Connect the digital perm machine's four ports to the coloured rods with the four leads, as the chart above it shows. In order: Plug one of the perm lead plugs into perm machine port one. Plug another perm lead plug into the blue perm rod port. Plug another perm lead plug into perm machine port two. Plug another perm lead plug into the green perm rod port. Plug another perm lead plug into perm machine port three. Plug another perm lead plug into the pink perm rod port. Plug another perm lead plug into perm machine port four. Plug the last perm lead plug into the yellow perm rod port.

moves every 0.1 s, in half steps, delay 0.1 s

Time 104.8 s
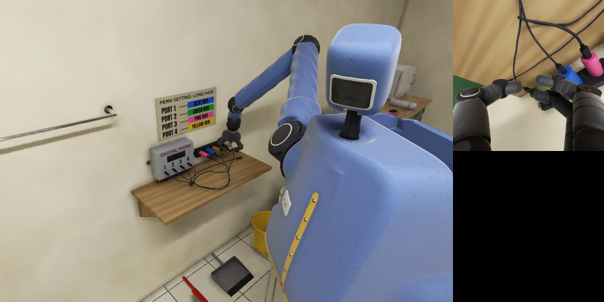C527 R516699639498590544403487522020t500478659i515521660m485520660e588542574

R555524596496558504500
R546520582497548503500
R536514564499538501500
R522506538500522500500
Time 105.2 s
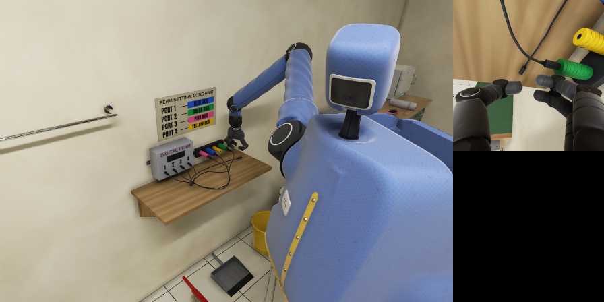C527 R527704658511591539419486557020t500478659i515521660m485520660e583551579

R509500517500510500500
hold
hold
hold
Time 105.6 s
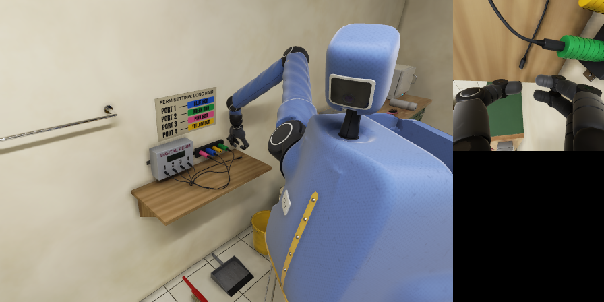C527 R529705662514592538423486562020t500478659i515521660m485520660e582552579

R500498497
hold
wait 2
R498496496
hold
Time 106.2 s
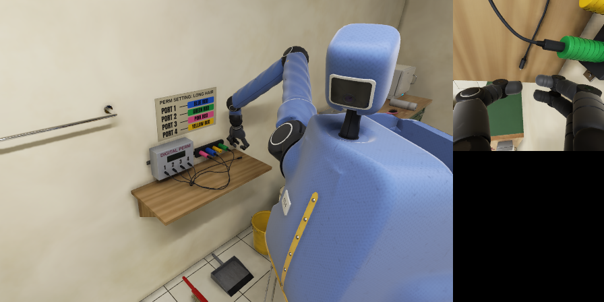C527 R528705662514592538423486562020t500478659i515521660m485520660e582552579

R499498499
hold
hold
R503514497492506503500
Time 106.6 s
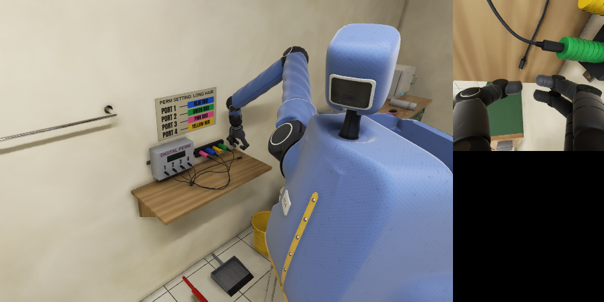C527 R528705662514592538423486562020t500478659i515521660m485520660e582552579

R503536497480514506500
R503558500469520509500
R503568500465522514500
R503566500469518512500
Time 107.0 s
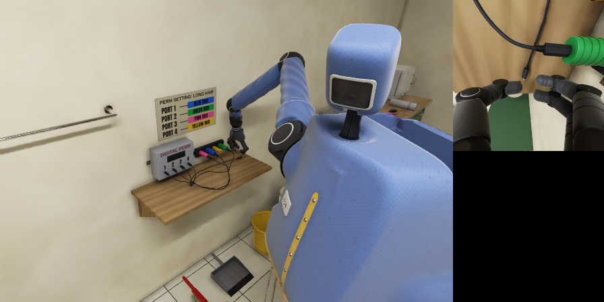C527 R529717662511598517433495574020t500478659i515521660m485520660e578562583

R503556497479512508500
R501542496490508504500
R503528497
R503514497499500501500
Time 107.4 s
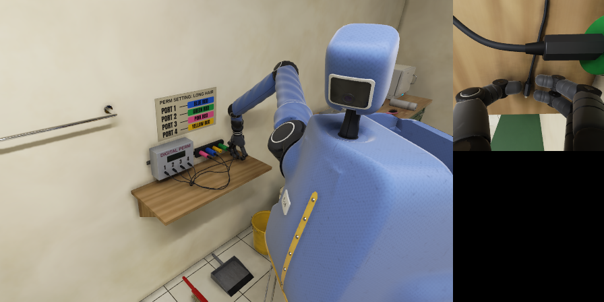C527 R529727661509599507438500578020t500478659i515521660m485520660e574569585

R500504497
hold
hold
Rt500504500i500497501m500496500
Rt500505500i500496501m500495500
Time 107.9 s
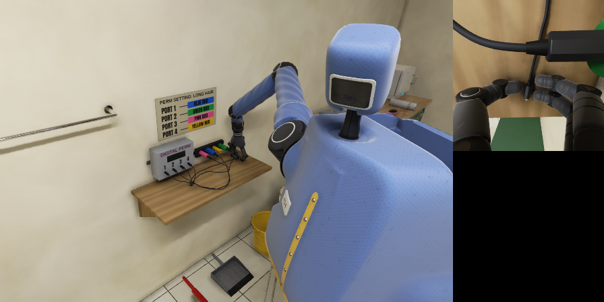C527 R529728661508600506437500578018t500479659i515520659m485520660e574570586

hold
Rt500504500i500496501m500495500
Rt500503500i500496501m500495500
Rt500503500m500495500
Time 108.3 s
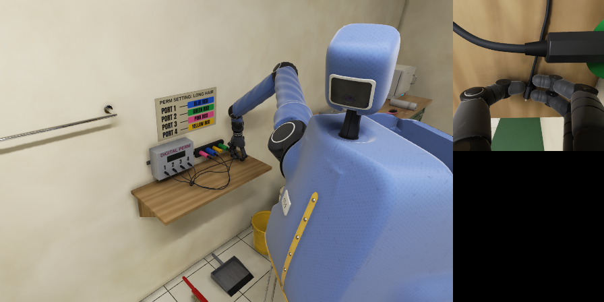C527 R529728661508600506437500578008t500484659i515515659m485514660e574570586

Rt500498500i500496501m500501500
Ri500496501
Rt500502499i500499500m500497499
Rt500509496i500496498m500492497
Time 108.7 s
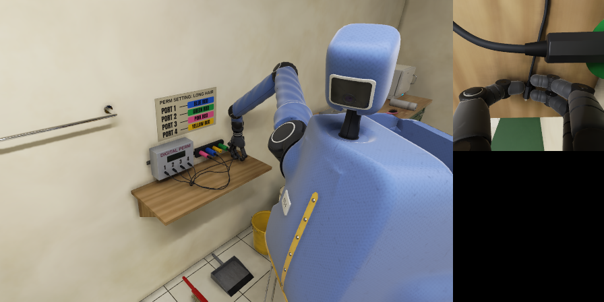C527 R529728661508600506437500578008t500482659i515512659m485514660e574570586

Rt500514492i500493495m500487494
Rt500515491i500490495m500487493
hold
hold
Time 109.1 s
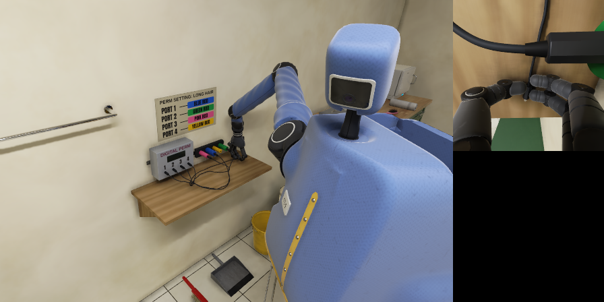C527 R529728661508599506437500578004t500486658i515512658m485512660e574570586

hold
Rt500514492
R503496497
R506486494501498499500
R508472488501496499500e510498498
R511454474500486500500e520480494
R512442459499474501500
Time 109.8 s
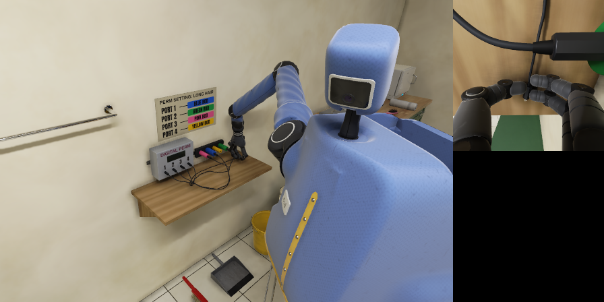C527 R530725660508599507435500576004t500486658i515512659m485512660e578566584

R517422444497458500500
R518410432497446500500
R512414432497440500500
R501428438497436500500
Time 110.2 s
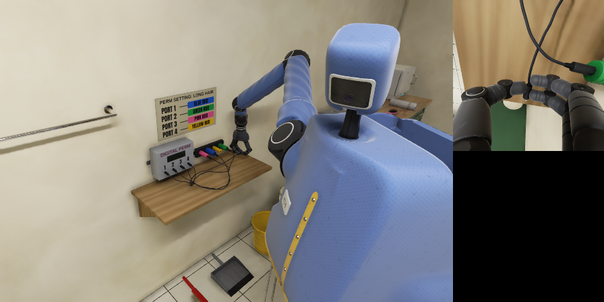C527 R533708648506599509414500551004t500486658i515512659m485512660e589548577

R489452451496438499500
R479472464496438499500
R471490472496438499500
R467500477496436499500
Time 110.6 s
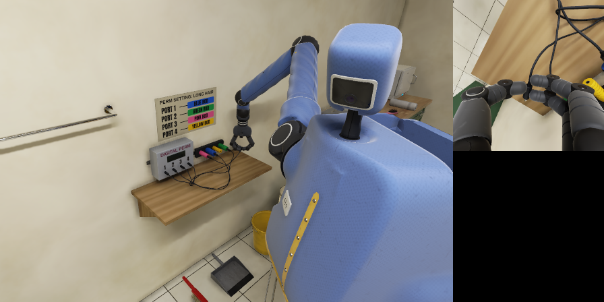C527 R530700638502600509400502508004t500486658i515512659m485512660e588538572

R463508481497436497500
R459512483499438499500
R457516484499438499500
R457518487497438500500
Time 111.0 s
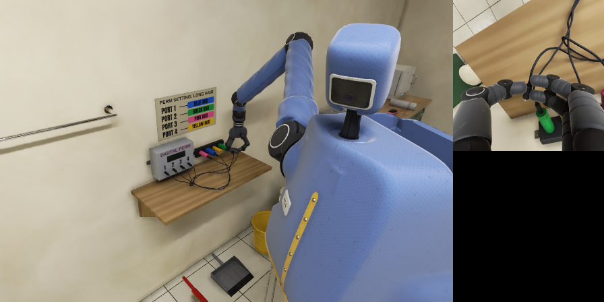C527 R522702635500600507408503462004t500486658i515512659m485512660e579537573

R460518490497444500500
R464516491499452499500
R470512496500466500500
R477508503500478500500
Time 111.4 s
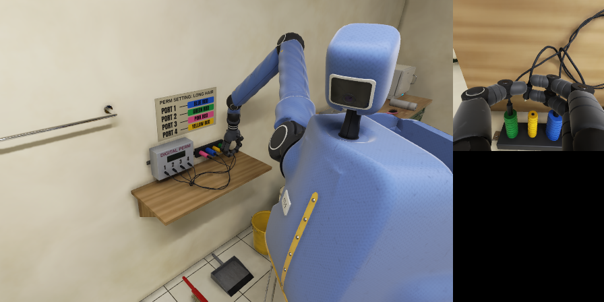C527 R514706633499600505429503430004t500486658i515512659m485512660e571538575

R480504509500488500500
R483504512
R489500509
hold
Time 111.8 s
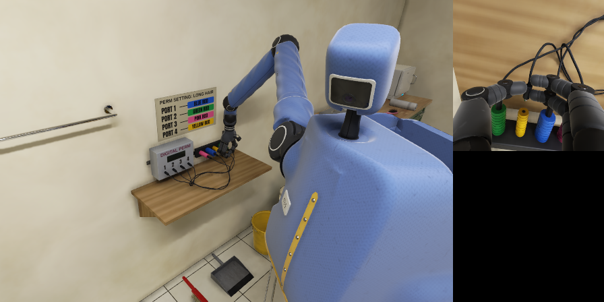C527 R510708636499600505435503424004t500486658i515512659m485512660e568541576

hold
hold
hold
R501498499
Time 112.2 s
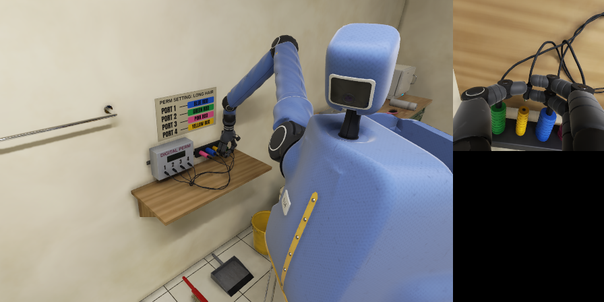C527 R509708636498600505435503424004t500486658i515512659m485512660e568541576

hold
hold
R492498509501492501500
R482498519501486501500
R481498520499488501500
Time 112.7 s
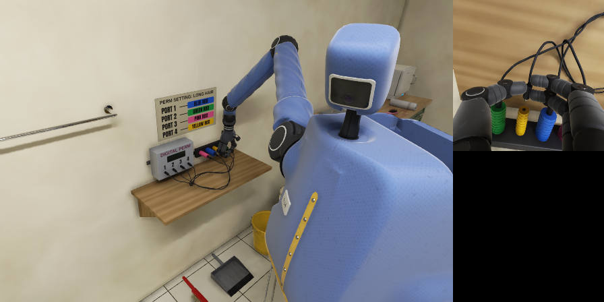C527 R508708637498600505438503422004t500486658i515512659m485512660e567541577

R485498513500494500500
R489496509
R492494509
R493496507
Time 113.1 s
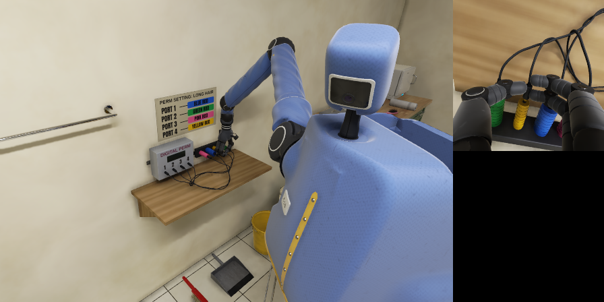C527 R505708641498600505441503420003t500486658i515512659m485512660e565543578

R490498507
R488498510
R486496512
R488496510
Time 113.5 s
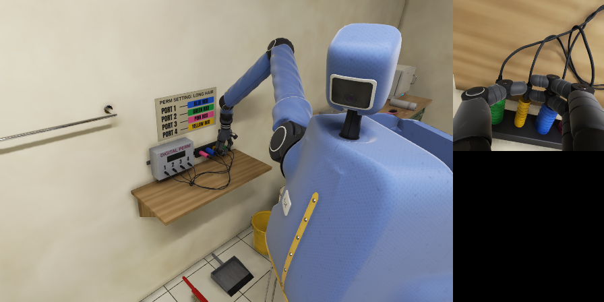C527 R504708642498600505441503420004t500486658i515512659m485512660e563544578

hold
hold
R497496500
R503496497
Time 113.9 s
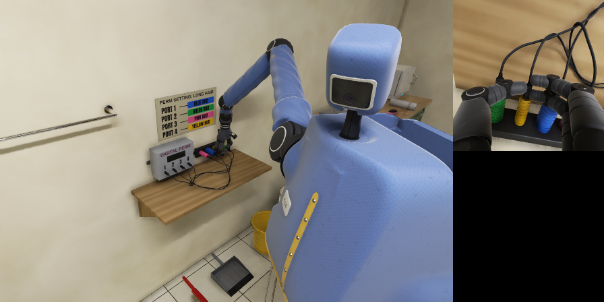C527 R504708642498600505441503420004t500486658i515512659m485512660e563544578

R504498496
R506496494
R504496496
hold
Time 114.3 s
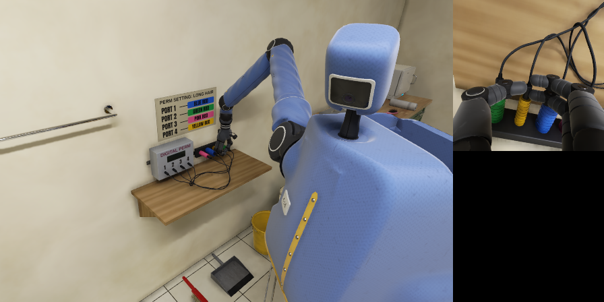C527 R504708642497600505441503419003t500486658i515512659m485512660e564544578

hold
Ri500489495m500487494
Rt500510494i500493496m500491495
Rt500502498i500500499m500499498
Rt500497500i500504500m500504500
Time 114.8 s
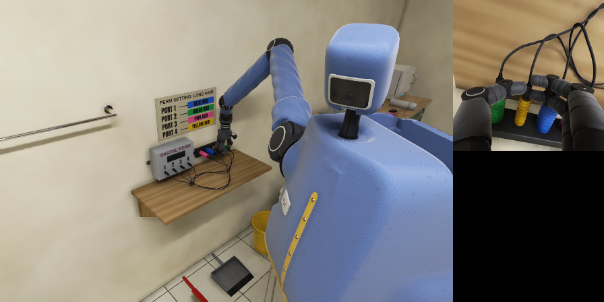C527 R504708642497600505441503419004t500486658i515512659m485512660e564544578

Rt500496500i500505500m500505500
Rt500496501i500504501
Rm500504501
hold
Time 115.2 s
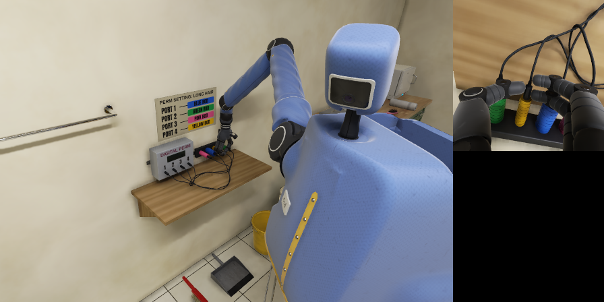C527 R504708642498600505441503420011t500482658i515517660m485516659e564543578

R504498496t500498500m500503501
R512498487
R523494475t500494501i500503500m500507501e516504501
R526482470t500494501m500507501e521492495
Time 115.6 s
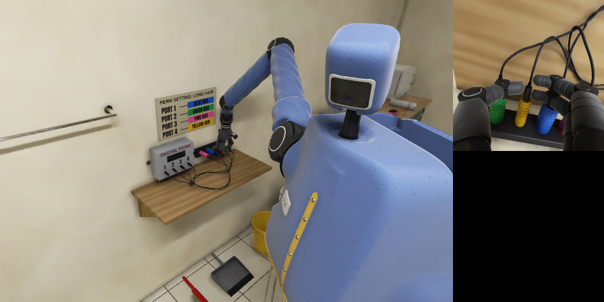C527 R506708640498600505441503420014t500481658i515517660m485517660e566542577

R525466471501500501500i500504499
R529446464506502503500t500491501i500511500m500509500
R534432452514506505500
R545424435527510506500t500493500
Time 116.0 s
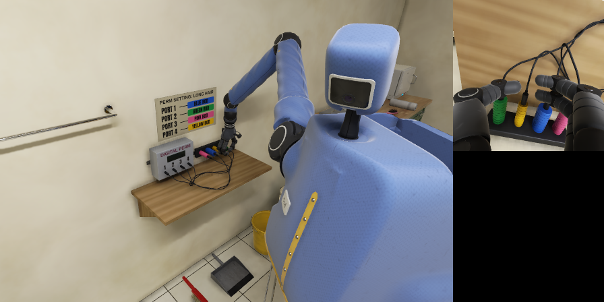C527 R512700634496600509440505420030t500472660i515525660m485526661e576531571

R555424419537514510500t500497499i500504500
R557426414541514512500t500499499
R553432418538514512500
R541446434533512509500
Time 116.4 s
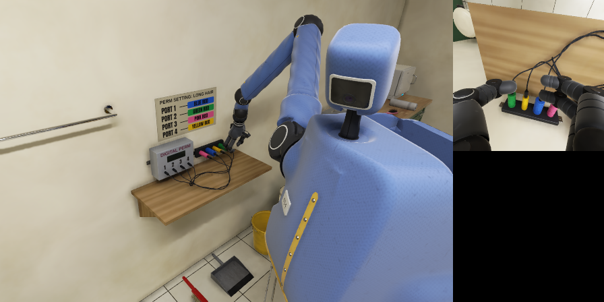C527 R522684618491593536431520430040t500468659i515530660m485530661e592514556

R529462453523508505500
R512482476511504503500
R503494491
hold
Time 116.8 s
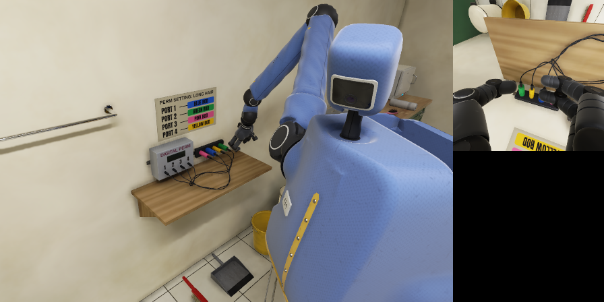C527 R527677610489586549427527437040t500468659i515531660m485530661e596510552

hold
hold
hold
hold
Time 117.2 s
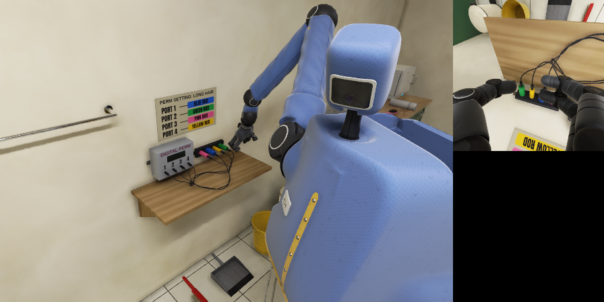C527 R528677610490587549427527437040t500468659i515531660m485530661e596510552

hold
hold
hold
hold
